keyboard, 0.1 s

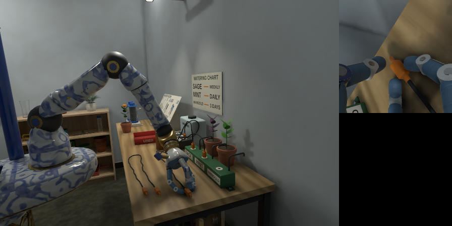R 41 364 593, 29 61 -73, -23 79 57, 27, tips 0 -22 147, 19 10 146, -18 10 146. Base. Camera 384, -1 17 99, 100 5 0

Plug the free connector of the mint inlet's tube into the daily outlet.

> z4 thumb 0 1 0 index -1 1 0
